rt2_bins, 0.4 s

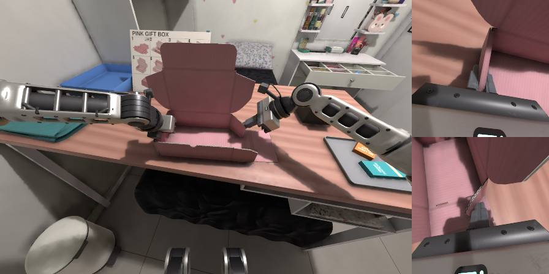R 510 -141 43, 24 63 -74, 97 -20 14, 0. L 499 148 29, 56 -5 -83, -9 -100 0, 9. Base. Head 0 46. Camera 120 0 384, 70 0 -72, 0 -100 0

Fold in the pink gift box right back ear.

0 114 160 129 91 102 111 255 128 128 128 128 128 128 255 128 128 128 128 128
